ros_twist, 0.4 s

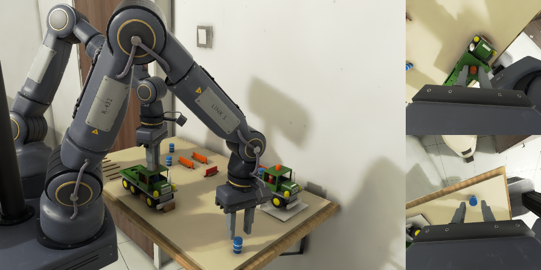R 344 -426 73, 0 0 -100, -97 26 0, 36. L 327 -98 134, 0 1 -100, -86 -50 0, 24. Base. Camera -162 -840 531, 64 69 -33, 74 -67 2

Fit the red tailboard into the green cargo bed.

right_twist: {linear: {x: 0.000, y: 0.000, z: 0.000}, angular: {x: 0.00, y: 0.00, z: 0.00}}
right_gripper: {position: 0.036}
left_twist: {linear: {x: 0.091, y: 0.004, z: 0.081}, angular: {x: 0.00, y: 0.00, z: 0.36}}
left_gripper: {position: 0.018}
cmd_vel: {linear: {x: 0.000, y: 0.000}, angular: {z: 0.000}}
